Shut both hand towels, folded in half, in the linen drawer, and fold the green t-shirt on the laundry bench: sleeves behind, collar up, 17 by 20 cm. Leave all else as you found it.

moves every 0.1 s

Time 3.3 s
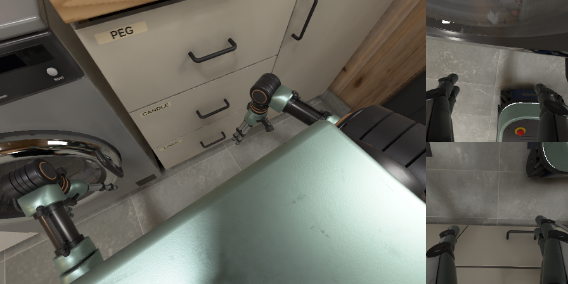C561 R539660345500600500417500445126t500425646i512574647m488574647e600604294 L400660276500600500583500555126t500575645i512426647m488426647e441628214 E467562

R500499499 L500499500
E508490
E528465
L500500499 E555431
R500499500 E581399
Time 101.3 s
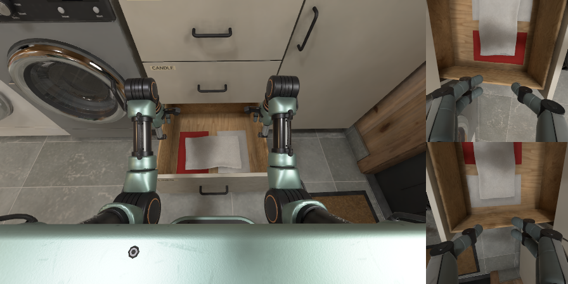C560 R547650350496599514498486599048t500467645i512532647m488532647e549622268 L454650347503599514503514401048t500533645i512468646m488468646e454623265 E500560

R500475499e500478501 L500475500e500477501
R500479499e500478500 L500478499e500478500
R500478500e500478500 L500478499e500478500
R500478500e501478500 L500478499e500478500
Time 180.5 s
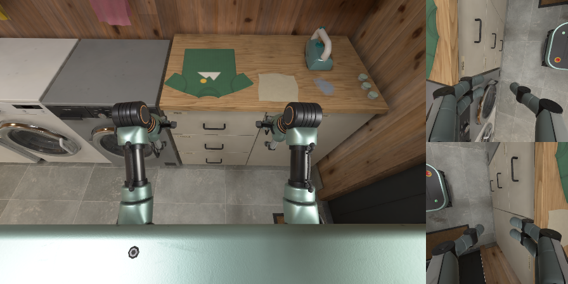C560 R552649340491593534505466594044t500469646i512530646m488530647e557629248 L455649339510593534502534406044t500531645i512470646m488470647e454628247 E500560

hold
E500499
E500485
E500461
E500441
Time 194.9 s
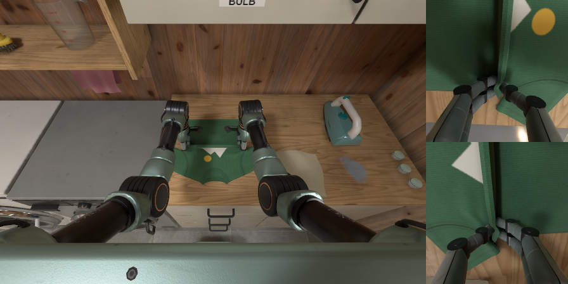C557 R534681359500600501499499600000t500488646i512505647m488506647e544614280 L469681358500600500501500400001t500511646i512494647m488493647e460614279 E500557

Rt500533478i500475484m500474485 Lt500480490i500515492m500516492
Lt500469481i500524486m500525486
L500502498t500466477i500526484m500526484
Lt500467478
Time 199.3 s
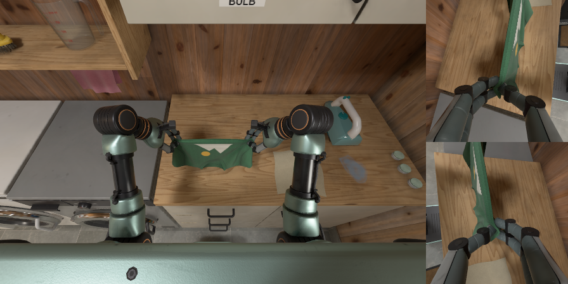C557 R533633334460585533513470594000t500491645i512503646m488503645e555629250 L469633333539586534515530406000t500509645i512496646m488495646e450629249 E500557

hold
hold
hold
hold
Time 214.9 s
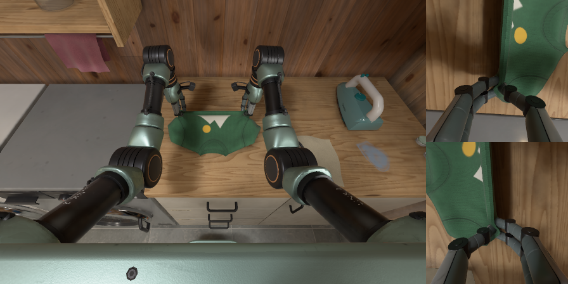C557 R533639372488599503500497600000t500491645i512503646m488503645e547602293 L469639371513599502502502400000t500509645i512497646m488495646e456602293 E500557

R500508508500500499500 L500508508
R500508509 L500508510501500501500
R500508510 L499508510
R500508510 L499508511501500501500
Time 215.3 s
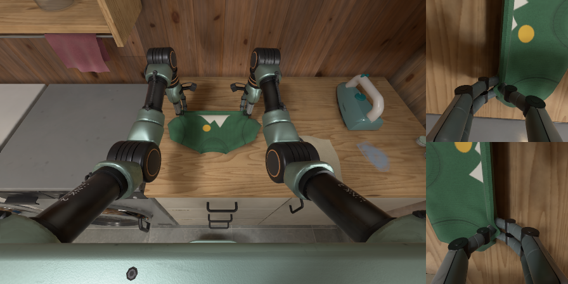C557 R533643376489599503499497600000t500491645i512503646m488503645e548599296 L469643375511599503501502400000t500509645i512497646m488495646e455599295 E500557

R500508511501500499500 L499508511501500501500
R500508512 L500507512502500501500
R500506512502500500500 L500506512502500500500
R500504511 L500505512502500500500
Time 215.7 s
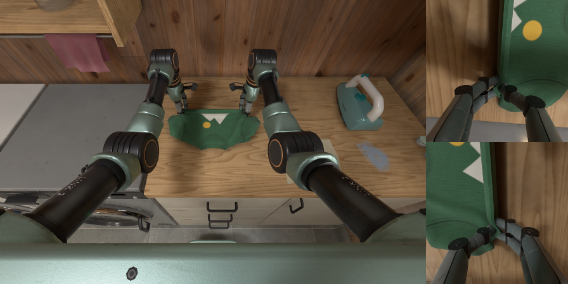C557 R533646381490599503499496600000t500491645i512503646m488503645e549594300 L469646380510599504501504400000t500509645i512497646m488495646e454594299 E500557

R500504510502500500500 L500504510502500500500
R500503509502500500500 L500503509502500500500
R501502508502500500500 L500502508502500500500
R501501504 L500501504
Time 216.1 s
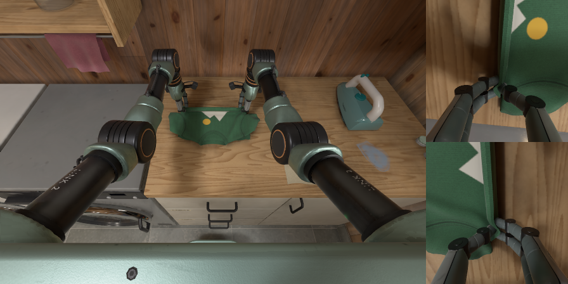C557 R533648386489599506499494600000t500491645i512503646m488503645e549589303 L469648385510599506501506400000t500509645i512497646m488495646e454588302 E500557

R501499500501500500500
R500499498
hold
hold
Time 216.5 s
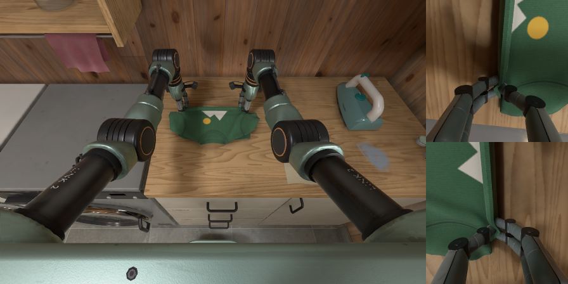C557 R533649387489599507499493600000t500491645i512503646m488503645e549588303 L469649386510599507501506400000t500509645i512497646m488495646e454588302 E500557

hold
hold
R500498497 L500498498
hold
hold
R501499498
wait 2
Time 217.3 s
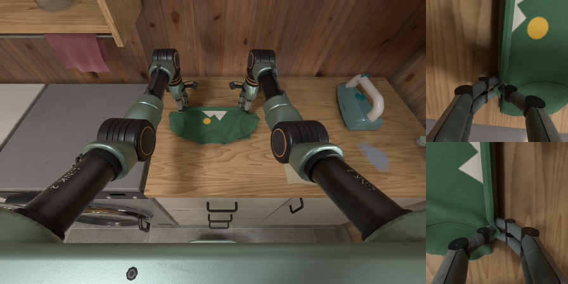C557 R533649386489599507499493600000t500491645i512503646m488503645e549589303 L469648386510599507501506400000t500509645i512497646m488495646e454587302 E500557

hold
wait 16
R500498499t500529481i500478487m500478487 L500498498501500500500t500470480i500522487m500524486
R500498499501500500500t500517489i500490493m500490493 L500497499t500482489i500510494m500512493
R500497500502500500500t500496498i500510499m500510499 L500497500502500500500t500503498i500490500m500492499
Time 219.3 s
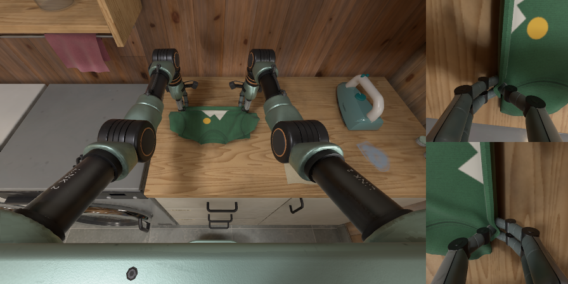C557 R533648387489599507500492600000t500491644i512504645m488504645e549589303 L469648386510599507501507400000t500509645i512496645m488495646e454588302 E500557

R500497501t500484501i500520501m500520501 L499497501t500516500i500480501m500481500
R500496501502501500500t500481502i500522501m500522502 L499497500502499500500t500518501i500478501m500480500
R500497501 L500497501t500516502i500483501m500484501
R500498500501500500500t500494501i500507501m500507501 L500498500501500500500t500506501i500493501m500493501
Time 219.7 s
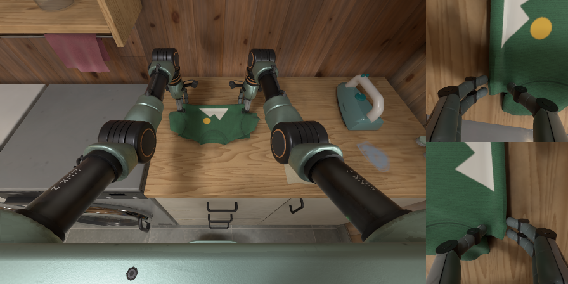C557 R533648388489599509500491600032t500475645i512524646m488524646e549589302 L469648387510599510502510400031t500525645i512476646m488477646e454589302 E500557

R500496501501500500500i500501500m500501500 L500497500i500499500m500499500
Rt500501500m500499500 L500498499501500499500t500499500m500501500
Ri500499500 Lm500501500
R500499498 L500499498501500500500
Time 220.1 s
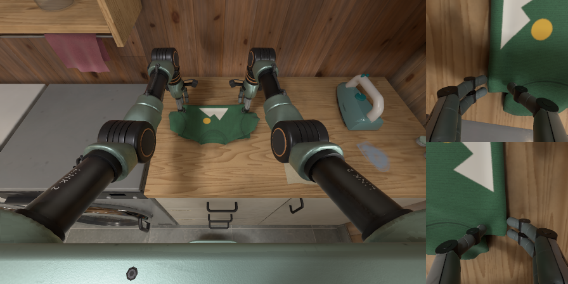C557 R533647388489599510500490599034t500474646i512525646m488525646e549588303 L469647388511599511502511401034t500526646i512475646m488475646e454588302 E500557

hold
hold
R500490498501500500500 L499489497
R501482497502500500500 L499479497501500500500
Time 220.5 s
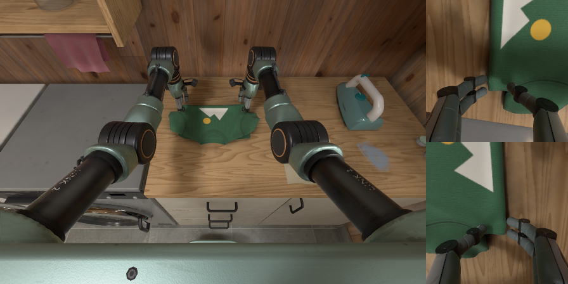C557 R533646388489599511500489599033t500474646i512525647m488525646e549589303 L469646388511599511502511401033t500526646i512475646m488475647e454589301 E500557

R501477496502500500500 L498473496502500500500
R502477496502500500500 L498474495
R502479496 L496478494502500500500
R503483495501499500500 L495483493502499500500
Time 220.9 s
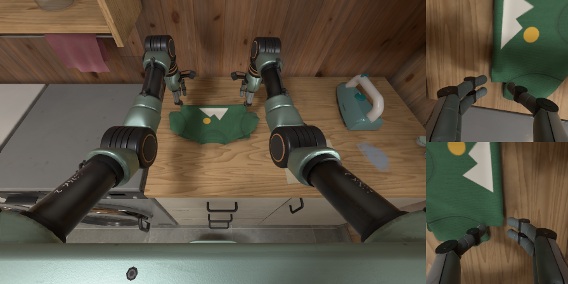C557 R534637388489599513500487599033t500474646i512525647m488525646e549592301 L468636387511598514502514401033t500526646i512475646m488475647e454592300 E500557

R505487494501496498500 L493488489502499501500
R507490491500494497500 L491489485503500501500
R509493487500492497500 L489490480503500500500
R513494484500492497500 L486492476503500500500
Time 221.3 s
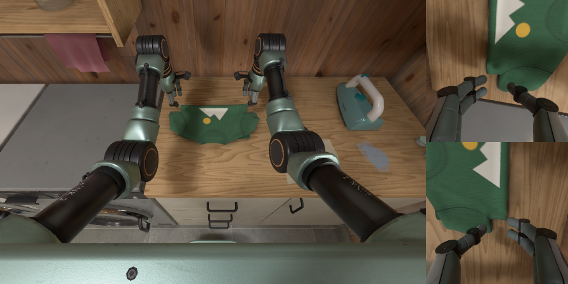C557 R537633384492599513491486599033t500474646i512525647m488525646e549594299 L464631380510598519503518402033t500526646i512475646m488475647e454599295 E500557

R516494482499492497500 L485493472503500500500
R517495480499492497500 L484494470502500500500
R518497479499493497500 L483496468502499500500
R518498479499493497500 L483497469502499500500
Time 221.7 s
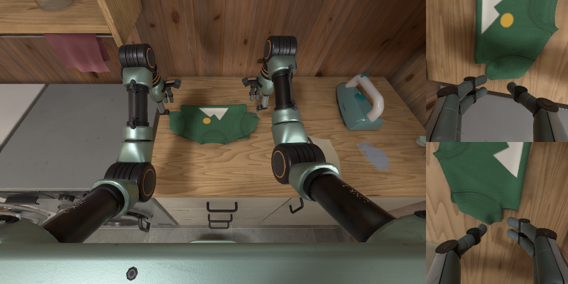C557 R545632376494599512480487597033t500474646i512525647m488525646e552601295 L457629368510597523504523403033t500526646i512475646m488475647e451610286 E500557

R517498480499494497500 L484498470
R515498482500495498500 L486498473501500500500
R509499488500497499500 L492499483
L497499493
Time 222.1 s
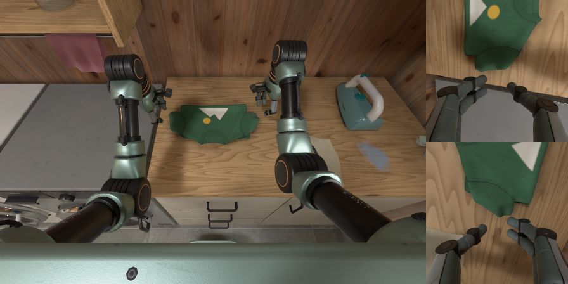C557 R550631371496599512474488596033t500474646i512525647m488525646e555606291 L452629360510596524504524403033t500526646i512475646m488475647e448616279 E500557

hold
hold
hold
hold
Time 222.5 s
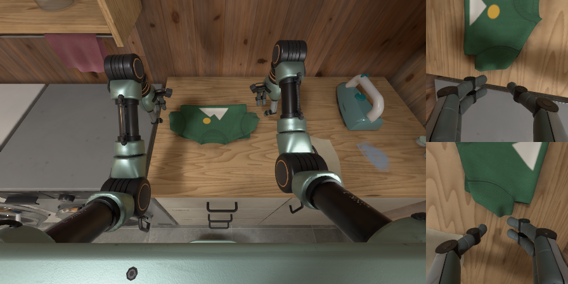C557 R550632371496599511474488596033t500474646i512525647m488525646e555606291 L452629360510597524504524403033t500526646i512475646m488475647e447616279 E500557

L500499499
hold
hold
hold
B500504500
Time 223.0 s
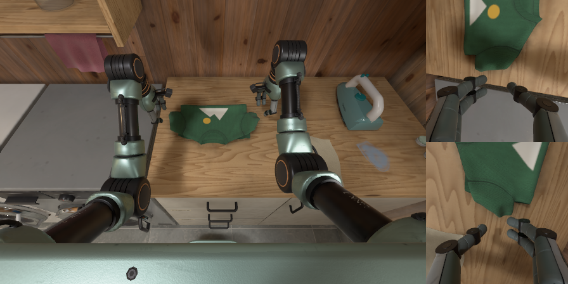C557 R550632371496599511474488596033t500474646i512525647m488525646e554606291 L452629360510597524504524403033t500526646i512475646m488475647e447616279 E500557

B500516500
B500532500
B500545500
B500551500
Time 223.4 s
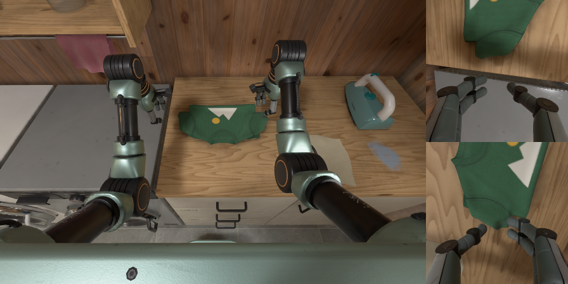C557 R549632371496599511474488596033t500474646i512525647m488525646e552606291 L451629360509597524504524403033t500526646i512475646m488475647e445616279 E500557

B500548500
B500536499
B500519499
hold
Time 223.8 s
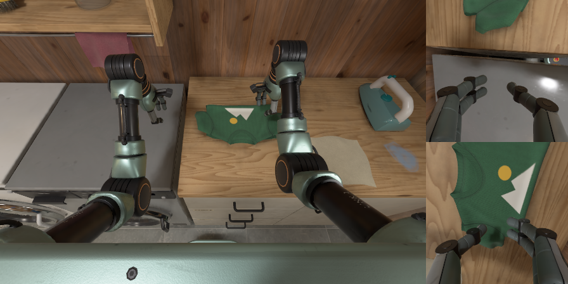C557 R551631371497599511474489596033t500474646i512525647m488525646e557606291 L454629360511597524504524403033t500526646i512475646m488475647e450616279 E500557

hold
hold
hold
hold
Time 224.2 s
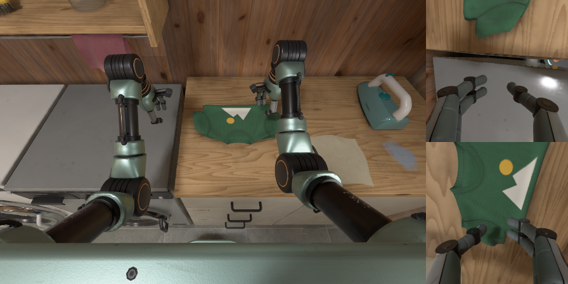C557 R550632371496599511474488596033t500474646i512525647m488525646e554606291 L452629360510597524504524403033t500526646i512475646m488475647e447616279 E500557

hold
hold
hold
hold
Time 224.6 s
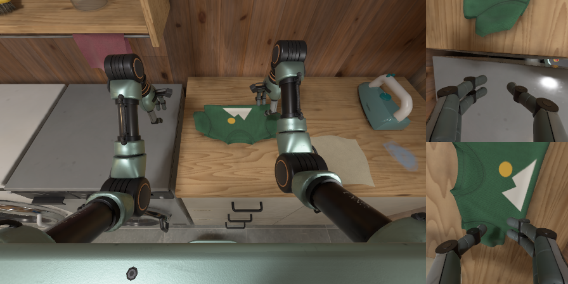C557 R550632371496599511474488596033t500474646i512525647m488525646e554606291 L452629360510597524504524403033t500526646i512475646m488475647e447616279 E500557

hold
Rt500499500i500501500m500501500
Rt500484503i500516503m500516503
Rt500455499i500542500m500542500
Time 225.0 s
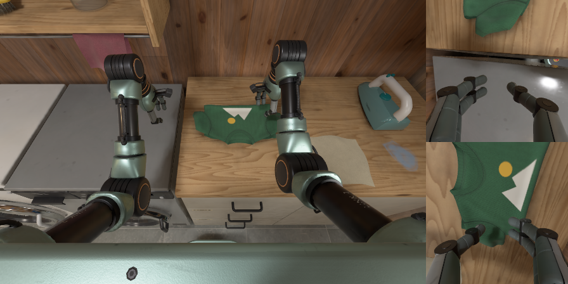C557 R550632371496599511474488596048t500466647i512532648m488532648e555606291 L452629360510597524504524403033t500526646i512475646m488475647e448616279 E500557

Rt500438488i500560492m500560492
Rt500441479i500561481m500561481
Rt500462480i500542480m500542480
Rt500481487
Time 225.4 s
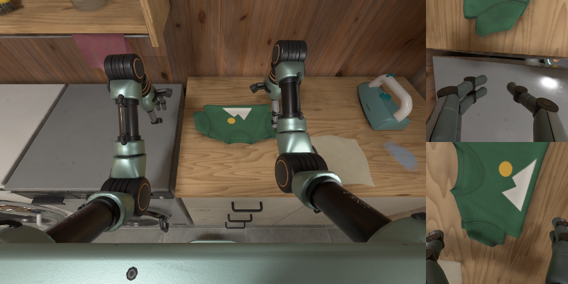C557 R550632371496599511474488596126t500406632i512594635m488594635e554606291 L452629360510597524504524403033t500526646i512475646m488475647e447616279 E500557

Rt500494495
Rt500494495
Rt500498497
R499499499500499500500m500501499
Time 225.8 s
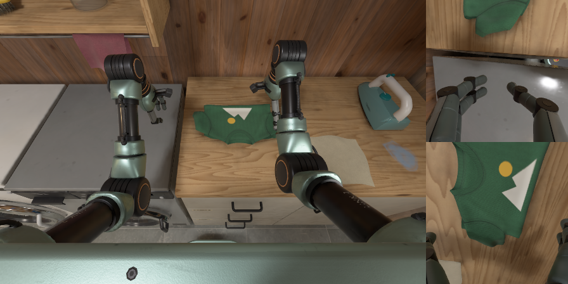C557 R550632371496599511474488596126t500398626i512602629m488601629e554606291 L452629360510597524504524403033t500526646i512475646m488475647e447616279 E500557

R498499499500495500500
R496499499500490499500
R495500499499487499500
R494500499499486499500
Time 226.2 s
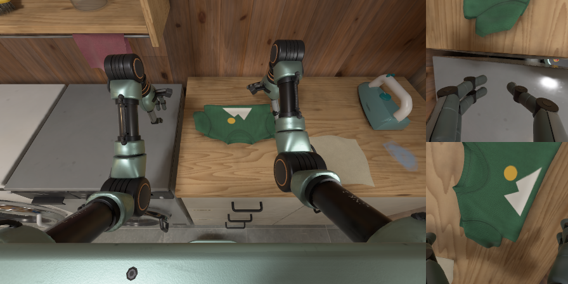C557 R548632371496599510462489592126t500398626i512602629m488601629e554605292 L452629360510597524504524403033t500526646i512475646m488475647e447616279 E500557

R493501499499485499500
R492502499499484498500
R491502500499483498500
R490502500499482499500
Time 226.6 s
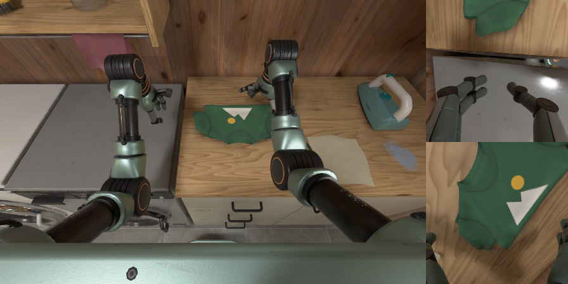C557 R545633371496600507439492579126t500398626i512602629m488601629e551604292 L452629360510597524504524403033t500526646i512475646m488475647e447616279 E500557

R490504499499481499500
R489505499499482498500
R488505499499481498500
R488505499499481498500
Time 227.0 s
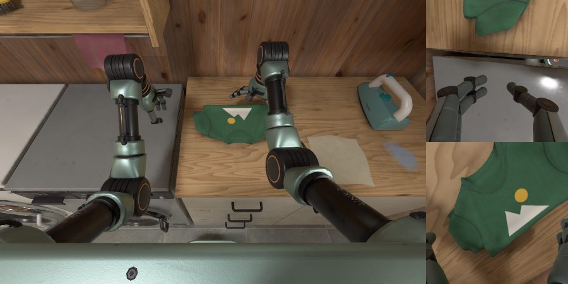C557 R540635371497600504420495560126t500398626i512602629m488601629e548603293 L452629360510597524504524403033t500526646i512475646m488475647e447616279 E500557

R488506499499482499500
R488507499499482499500
R488507499499482499500
R488507499499482499500
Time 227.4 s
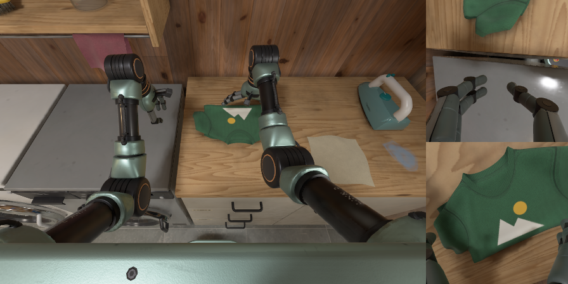C557 R535639371498600502407497537126t500398626i512602629m488601629e545602293 L452629360510597524504524403033t500526646i512475646m488475647e447616279 E500557

R488508499500483499500
R488509499500483499500
R488511498500485499500
R488511499500486499500
